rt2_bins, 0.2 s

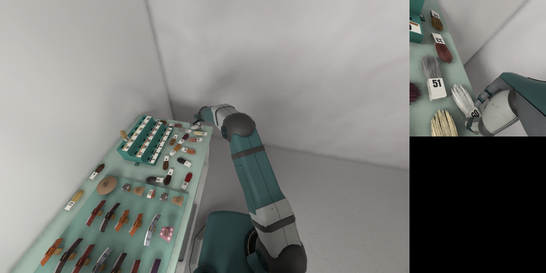R 665 389 21, 2 -3 -100, 83 56 0, 11, tips 15 29 124, 15 67 125, 6 44 73. Base. Head 13 50. Camera 15 191 715, 63 15 -77, 23 -97 0

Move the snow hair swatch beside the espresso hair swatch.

0 118 133 138 128 128 132 255 128 128 128 128 128 128 128 128 128 128 128 128 128 128
